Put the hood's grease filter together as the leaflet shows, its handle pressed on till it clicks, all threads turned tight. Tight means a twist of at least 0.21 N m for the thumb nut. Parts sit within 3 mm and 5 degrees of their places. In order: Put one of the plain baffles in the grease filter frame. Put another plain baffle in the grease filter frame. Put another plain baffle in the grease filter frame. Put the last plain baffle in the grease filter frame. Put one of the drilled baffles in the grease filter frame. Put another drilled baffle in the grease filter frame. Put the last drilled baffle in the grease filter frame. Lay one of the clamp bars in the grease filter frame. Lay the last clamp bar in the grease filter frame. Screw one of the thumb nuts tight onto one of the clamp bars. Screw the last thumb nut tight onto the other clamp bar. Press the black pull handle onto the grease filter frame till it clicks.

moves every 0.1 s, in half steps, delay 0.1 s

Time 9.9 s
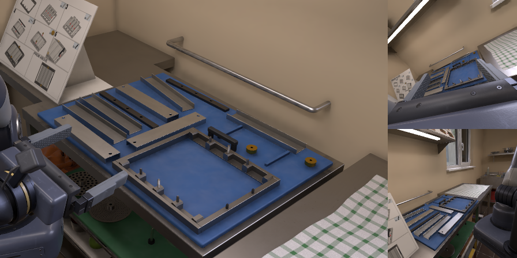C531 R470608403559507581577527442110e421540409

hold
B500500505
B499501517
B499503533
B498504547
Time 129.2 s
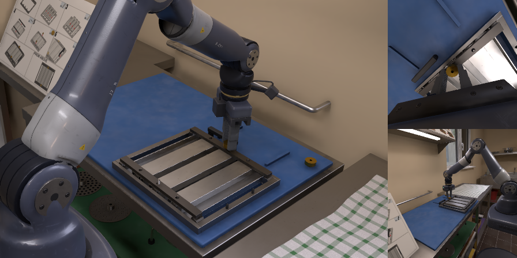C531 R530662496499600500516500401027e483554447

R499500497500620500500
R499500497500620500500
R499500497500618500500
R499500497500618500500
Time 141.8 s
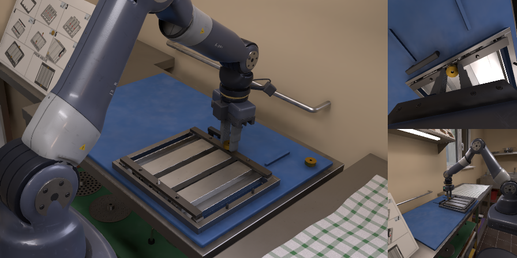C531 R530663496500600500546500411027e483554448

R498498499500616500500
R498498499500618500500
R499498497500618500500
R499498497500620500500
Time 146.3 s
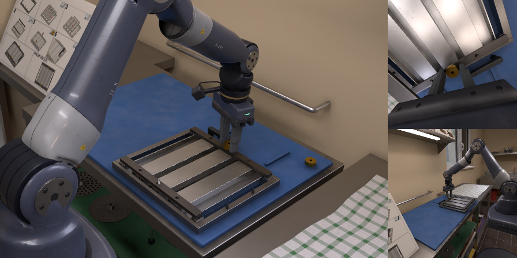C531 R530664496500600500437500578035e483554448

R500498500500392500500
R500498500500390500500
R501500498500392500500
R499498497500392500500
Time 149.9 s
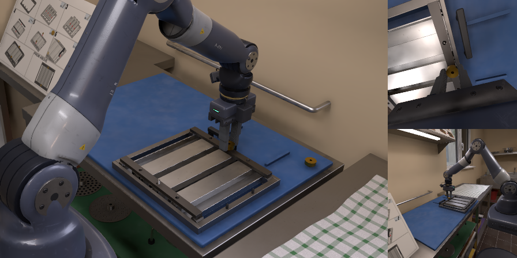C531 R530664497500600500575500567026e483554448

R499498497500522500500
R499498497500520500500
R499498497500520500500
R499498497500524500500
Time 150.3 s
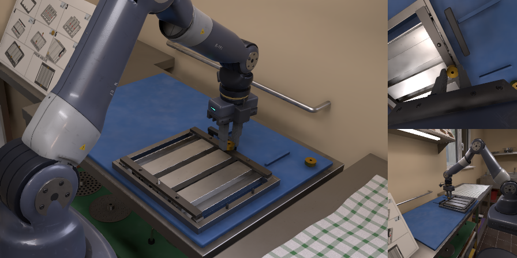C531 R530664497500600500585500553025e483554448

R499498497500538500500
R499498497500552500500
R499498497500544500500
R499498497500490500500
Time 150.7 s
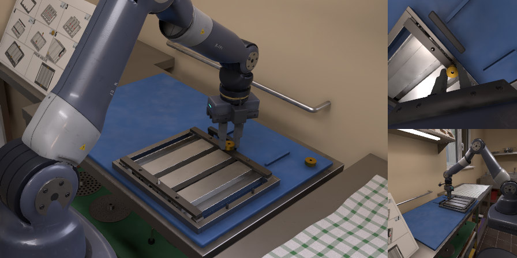C531 R530664497500600500597500526025e483554448

hold
hold
hold
hold
R498498499500546500500
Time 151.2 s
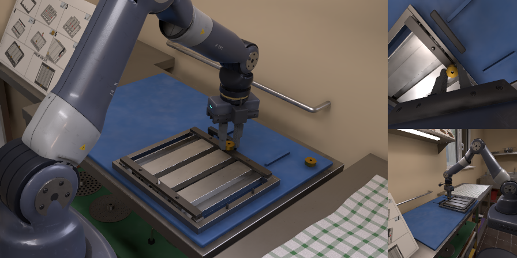C531 R530664496500600500594500534025e483554448

R498498499500586500500
R499498497500570500500
R499498497500528500510
R499498497500508500508
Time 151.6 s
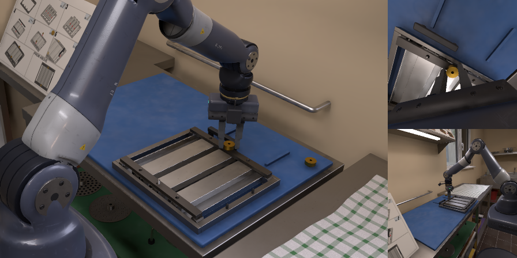C531 R530664497500600500600500496027e483554448

hold
hold
hold
hold
R504478497500494500500
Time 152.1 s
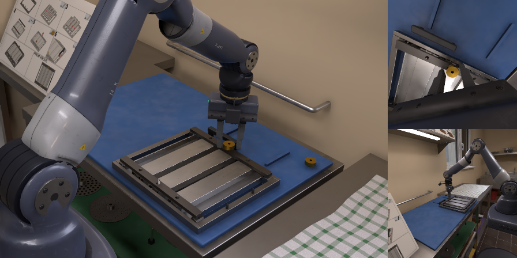C531 R530664496500600500600500493035e483554448

R512458497500484500500
R535464497500456500500
R560484495500426500500
R573496495500410500500
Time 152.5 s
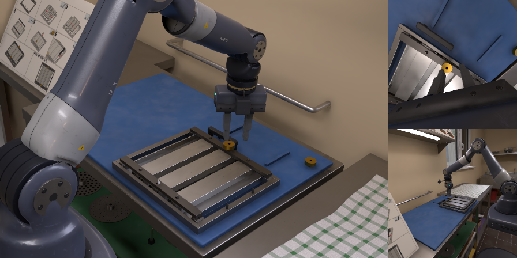C531 R537657496500600500597500524035e485555446

R578496495500406500500
R578498495500404500500
R577498492500404500500
R579500493501402498500
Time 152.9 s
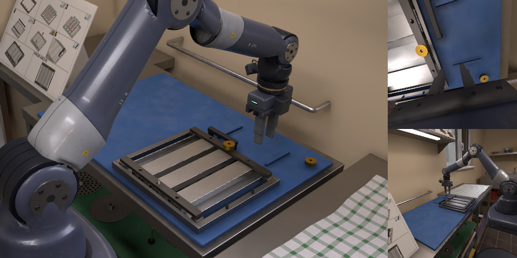C531 R552657496499600500564501577035e493560448

R578502495501402498500
R578504495500400500500
R573508495500406500511
R567514494500414500500
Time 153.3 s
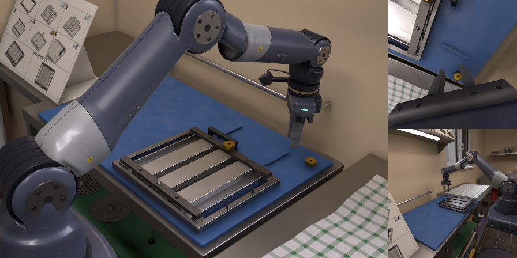C531 R569658495499600500497500600035e503570449

R557518496501428498500
R542526496501446498500
R526530497500464500500
R512520497500482500500
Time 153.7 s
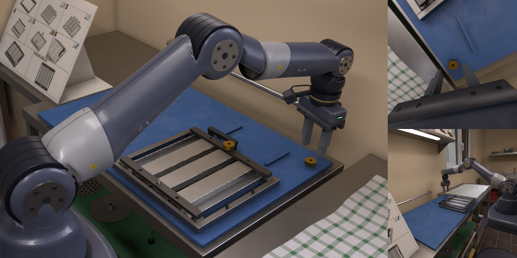C531 R581663494499600500451500587046e511582450

hold
R498498499
hold
hold
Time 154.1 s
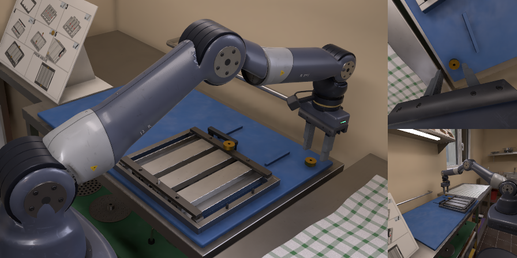C531 R582665494499600500446500584046e513585450

hold
R495510502
R492522503
R495528502
R497526501
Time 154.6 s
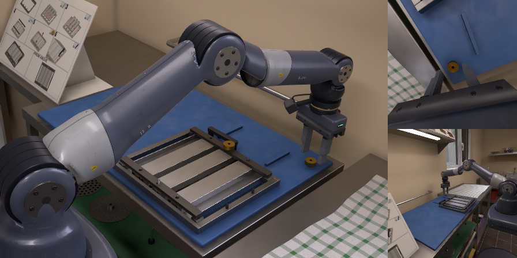C531 R581668495499600500447500585046e513585451

R498522499
R498514499
hold
R499500497
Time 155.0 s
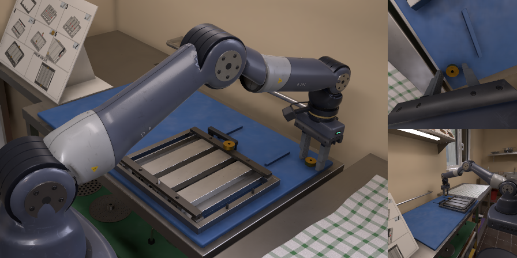C531 R581672495500600500447500585046e513587451

R499498497500500500470
hold
hold
hold
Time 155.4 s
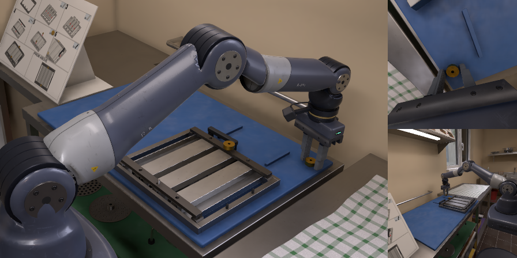C531 R581672495499600500447500585032e513587451

hold
hold
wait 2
R496474498
R493450497500494500500
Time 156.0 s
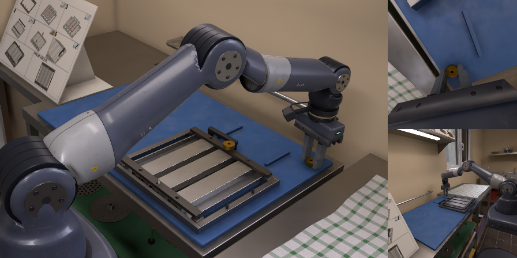C531 R581672495499600499447500585027e513587451

R474434490501476498500
R448436480500454500500
R422446469499428502500
R403466462497410505500
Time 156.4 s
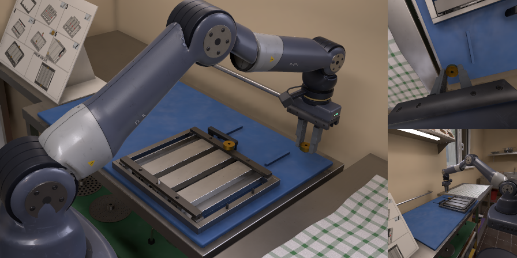C531 R573659492500600500427500569027e508575448

R394480458499400506500
R392490457499398506500
R394496458499398506500
R395498459499400506500
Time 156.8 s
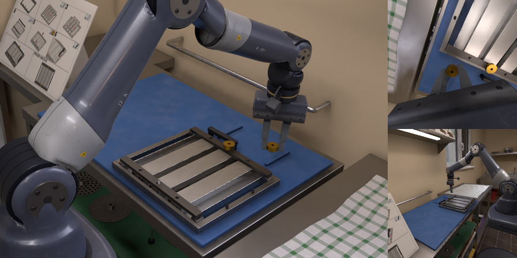C531 R550656483497600498400497501027e494558442

R395498459502400505500
R395498459503398504500
R395498459503398504500
R399498461505400504500
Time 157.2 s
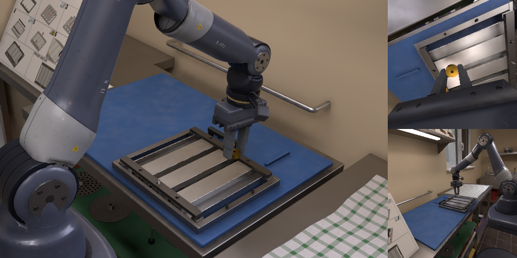C531 R528656475496600497427495432027e480546435

R401500462505398503500
R401500462504398500500
R409500463504404500500
R418502468504412500500
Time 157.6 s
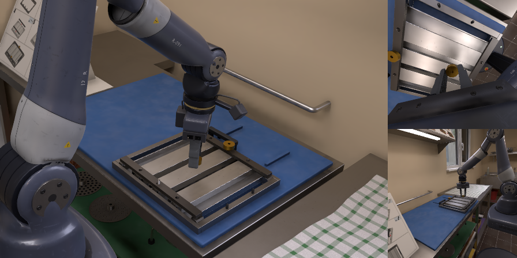C531 R506656466498600497494497400027e465539427

R429506473502424501500
R441508476502434501500
R459512483503452499500
R476512491503472499500
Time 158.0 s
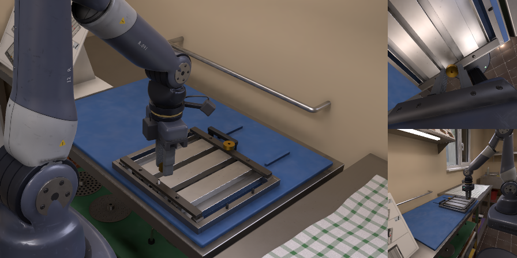C531 R492657461499600499546499411027e456536420

R488508497503486499500
hold
R501500498
hold
hold
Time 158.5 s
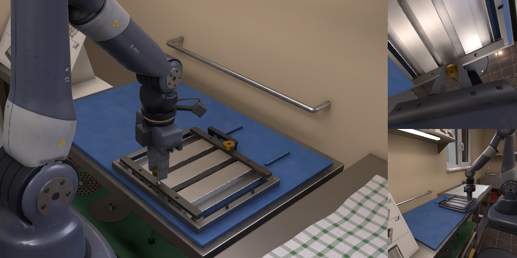C531 R490659460500600500554500416027e454535419

hold
hold
R502500501
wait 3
R500500496
R501502494
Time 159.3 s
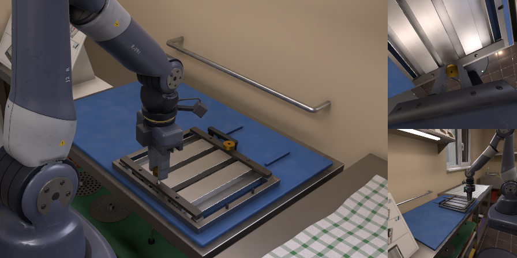C531 R490659460500600500554500416027e455535420

R501504494
R501506498
R500506500
R500506500
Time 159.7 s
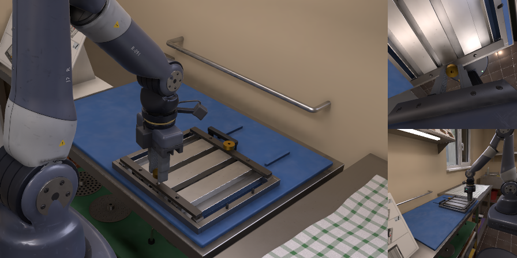C531 R490660459500600500554500416027e455536420

R501506498
R501506498
R501508498
R501508498
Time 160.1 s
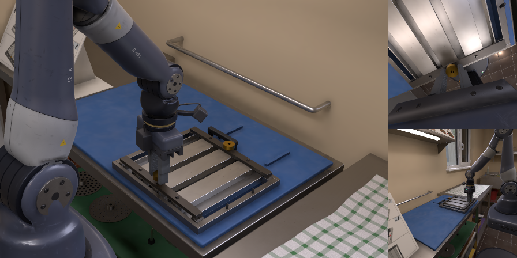C531 R490662460500600500554500416027e456536421

R501506498
R501502498499500497500
hold
R501498498500500500500
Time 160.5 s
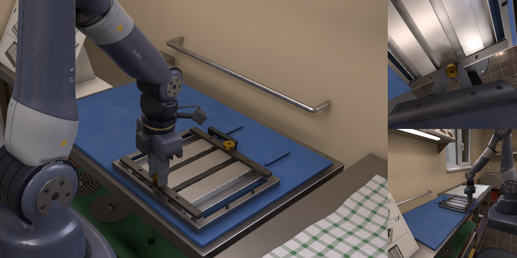C531 R490663459500600500554500416027e457536422

hold
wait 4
R503500499500550500500
R503500499500600500500
R503500499501618498500
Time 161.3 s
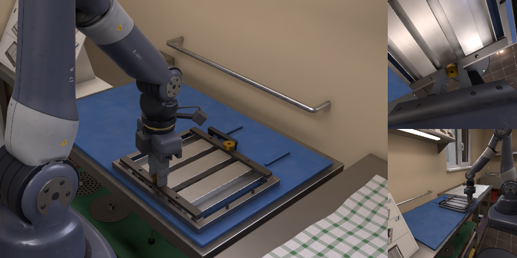C531 R490663460500600500542500409027e457536422

R503500499501618498500
R504500497500620500500
R502500496500620500500
R502500496500620500500
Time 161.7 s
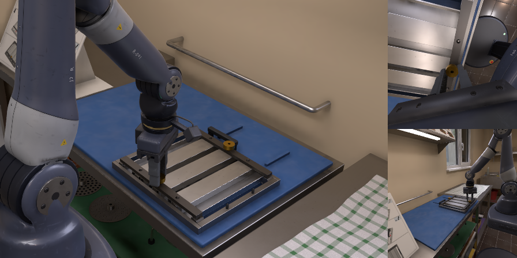C531 R490663460500600500457500410027e457536422

R502500496500622500500
R501500494500622500500
R501500494500620500500
R501500494500618500500
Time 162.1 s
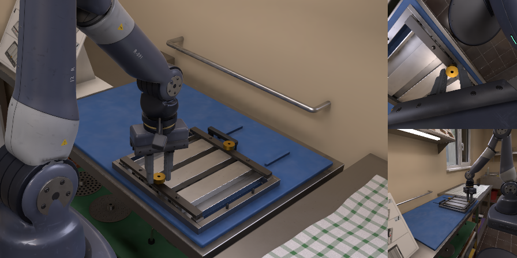C531 R490663460500600500403500477027e457536423

R498500495500618500500
R498500495500620500500
R498500495500620500500
R498500495500620500500
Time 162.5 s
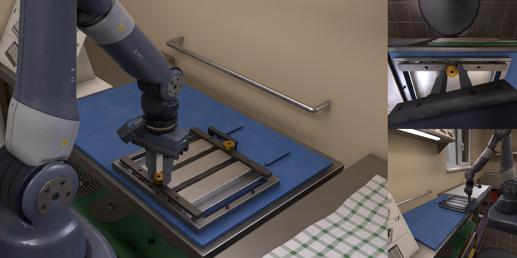C531 R491663460500600500420500560027e457536422

R497500496502620501500
R495500496502620501500
R497500496501622503500
R496500498501620503500
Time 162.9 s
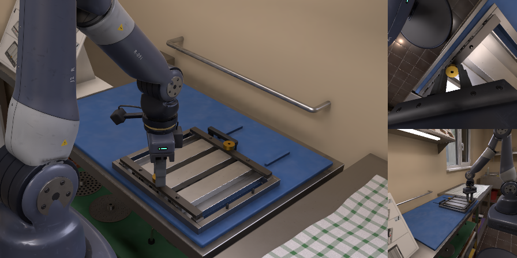C531 R491663460501600500496500600027e457536422

R496500498502618501500
R496500498502620501500
R496500498502620501500
R497500501502620501500
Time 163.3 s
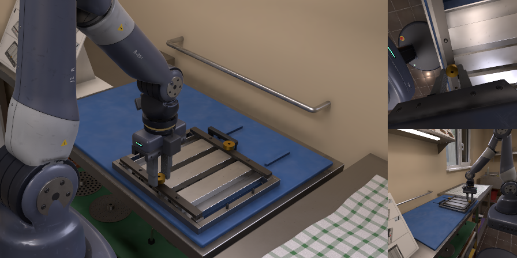C531 R491663459501600500575500567027e457536422

R497500501502618501500
R497500501502618501500
R500500500500612500510
R500500500500570500508
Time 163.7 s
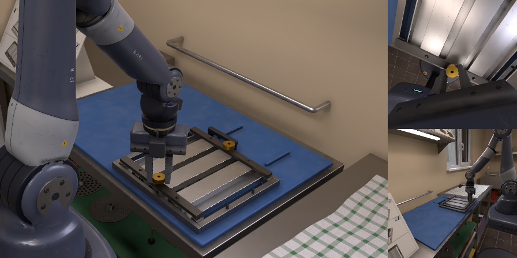C531 R490663459500600500599500483026e457536422

hold
hold
hold
hold
R500500500500452500500
